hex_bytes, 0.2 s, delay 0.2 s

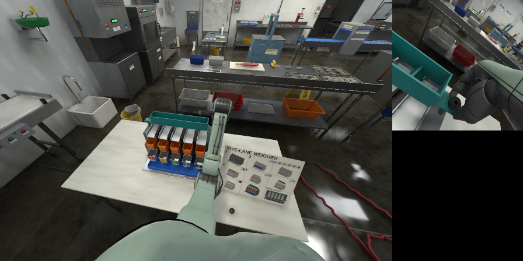R 119 564 606, 0 100 0, 19 0 98, 6, tips 7 38 149, 32 71 151, 9 54 84, -13 51 75. Base. Head -33 45. Camera 881, 0 71 71, 100 0 0

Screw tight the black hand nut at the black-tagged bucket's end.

800800800800800800FFF81A8027F27EE8067FD800800800800800800800800800800800
